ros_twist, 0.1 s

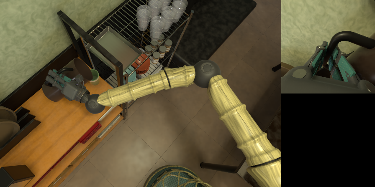R 1029 -20 113, 98 17 1, 10 -53 -84, 15. Camera 555 0 938, 16 -26 -95, -74 -67 6

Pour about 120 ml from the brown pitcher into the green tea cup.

twist: {linear: {x: -0.003, y: -0.011, z: 0.005}, angular: {x: 0.12, y: -0.04, z: 0.00}}
gripper: {position: 0.000}
